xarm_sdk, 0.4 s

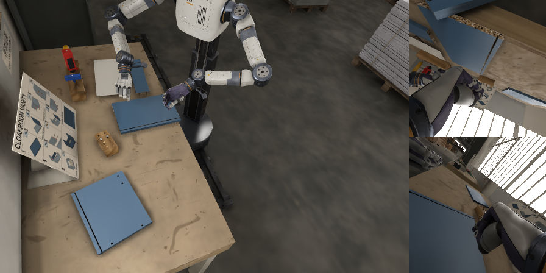R 619 -86 939, 36 25 -90, 73 53 44, 0, tips 21 43 81, 18 44 123, 6 44 75, -10 41 66, -23 39 60. L 569 135 982, 99 7 -8, 1 73 69, 0, tips 14 -40 124, 21 -49 125, 4 -50 124, -12 -51 122, -28 -53 109. Base. Camera 1369 596 1888, -62 -19 -76, -46 87 16
right.set_servo_cartesian([619.2, -85.9, 938.6, 154.1, 0.1, 125.9])
right.set_gripper_position(0)
right.move_thumb(21.2, 43.3, 80.5)
right.move_index(18.1, 44.4, 123.3)
right.move_middle(6.0, 43.9, 74.6)
right.move_ring(-9.8, 40.6, 66.2)
right.move_little(-22.7, 38.9, 59.7)
left.set_servo_cartesian([569.0, 134.6, 982.5, 96.5, 46.4, 98.5])
left.set_gripper_position(0)
left.move_thumb(13.8, -39.9, 124.1)
left.move_index(21.4, -48.8, 125.1)
left.move_middle(3.7, -49.7, 124.5)
left.move_ring(-12.4, -51.1, 121.6)
left.move_little(-27.9, -53.0, 109.4)
base.move(0.0, 0.0, 0.0)

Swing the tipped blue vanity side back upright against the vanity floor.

right.set_servo_cartesian([618.8, -87.4, 938.8, 153.9, 0.0, 125.9])
right.move_thumb(22.0, 44.5, 80.7)
right.move_index(18.0, 45.7, 123.4)
right.move_middle(5.9, 43.2, 74.6)
right.move_ring(-9.8, 40.1, 66.8)
right.move_little(-22.6, 38.9, 59.6)
left.set_servo_cartesian([569.1, 133.1, 982.7, 96.4, 46.2, 98.5])
left.move_thumb(14.8, -44.1, 122.9)
left.move_index(21.9, -49.9, 125.1)
left.move_middle(3.8, -48.9, 124.4)
left.move_ring(-12.5, -51.8, 121.6)
left.move_little(-27.8, -53.3, 109.4)
base.move(5.3, 7.2, 2.2)
